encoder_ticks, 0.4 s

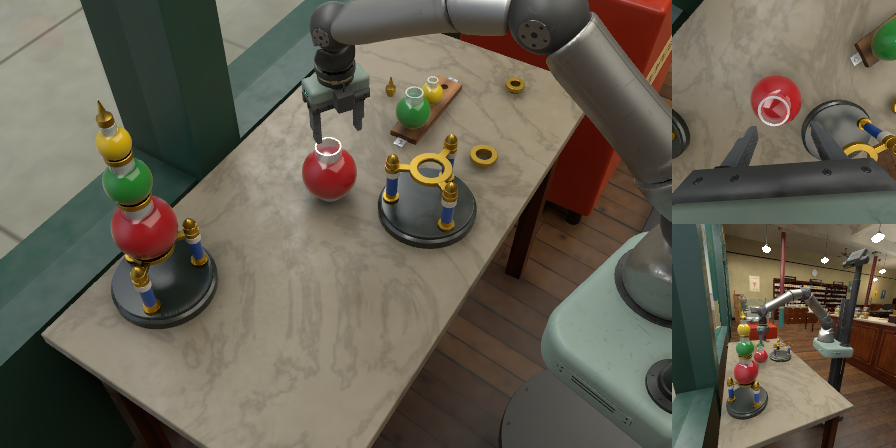R joints -19 43 -4 76 3 62 33, 633 177 184, 0 0 -100, -31 -95 0, 70. Torso joints 438. Base. Camera -106 814 1085, 49 -41 -77, -67 -74 -3
1831,2532,2003,2908,2082,2757,2419,70,438,0,0,2048

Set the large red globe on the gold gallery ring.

1834,2584,2010,2854,2081,2757,2404,70,438,0,0,2048
